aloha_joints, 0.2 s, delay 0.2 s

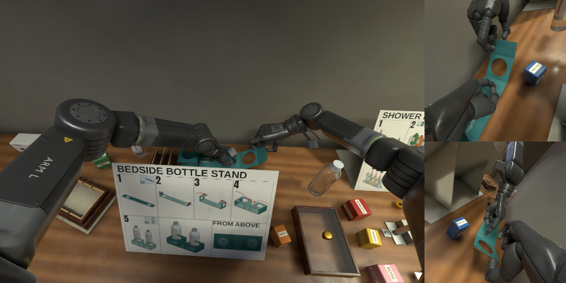R joints 62 39 -79 57 129 -63 -91, 517 -199 79, 1 22 -97, 5 97 22, 27, tips 16 18 106, 16 77 107, 6 43 74, -10 40 67, -22 39 60. L joints 80 6 -122 69 86 -30 36, 472 -56 24, -28 -2 -96, -77 60 22, 0, tips 33 -78 95, 29 -109 122, 5 -40 64, -10 -38 59, -22 -37 55. Torso joints 384. Base. Camera 68 -2 672, 65 -2 -76, -2 -100 0
[1.404, 0.106, -2.129, 1.206, 1.505, -0.523, 0.635, 0.00, 0.033, -0.078, 0.095, 0.029, -0.109, 0.122, 0.005, -0.040, 0.064, -0.010, -0.038, 0.059, -0.022, -0.037, 0.055, 1.085, 0.685, -1.387, 0.996, 2.253, -1.098, -1.586, 0.29, 0.016, 0.018, 0.106, 0.016, 0.077, 0.107, 0.006, 0.043, 0.074, -0.010, 0.040, 0.067, -0.022, 0.039, 0.060, 0.384, 0.000, 0.000, 0.000]

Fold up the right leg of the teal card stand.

[1.390, 0.090, -2.125, 1.172, 1.544, -0.557, 0.593, 0.00, 0.033, -0.078, 0.094, 0.027, -0.114, 0.120, 0.005, -0.040, 0.064, -0.010, -0.038, 0.058, -0.023, -0.037, 0.055, 1.007, 0.640, -1.327, 0.831, 2.226, -1.045, -1.795, 0.30, 0.016, 0.016, 0.106, 0.016, 0.077, 0.107, 0.006, 0.043, 0.074, -0.010, 0.040, 0.067, -0.021, 0.039, 0.060, 0.383, 0.000, 0.000, 0.000]
